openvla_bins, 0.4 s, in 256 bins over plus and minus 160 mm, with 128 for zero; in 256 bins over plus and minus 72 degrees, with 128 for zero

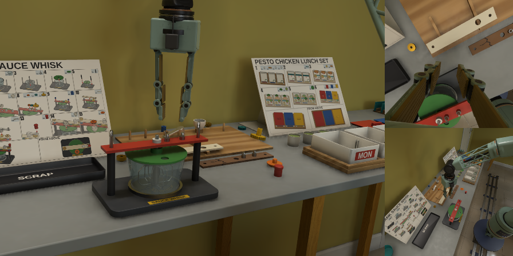R -54 -46 1143, -6 96 26, 99 9 -10, 42. Base. Camera 1303, 6 -96 -28

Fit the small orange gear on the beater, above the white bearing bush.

139 133 213 130 89 117 61 128 128 128
